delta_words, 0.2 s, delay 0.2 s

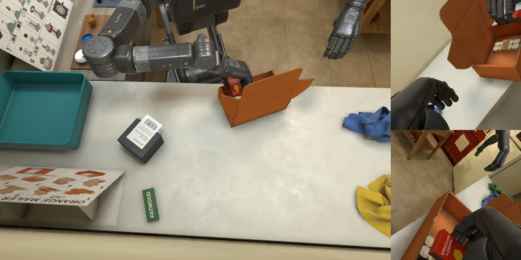R 112 823 514, 9 99 -15, 96 -5 27, 37, tips 14 17 124, 21 69 126, 4 69 126, -12 66 121, -27 64 109. L 445 776 628, -3 100 -8, 36 9 93, 66, tips 15 -6 124, 21 -87 125, 4 -87 125, -12 -88 122, -28 -90 109. Base. Camera 1709, -4 93 38, 100 4 0

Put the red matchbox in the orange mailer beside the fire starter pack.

R right 102 down 57 near 1 ccw 3 tipright 1 close 15t500516497i499490498m500494498r500499500l500500500 L right 0 tipaway 0 open 1t500500500i500501501m500500500r500500500l500500500 B500500500
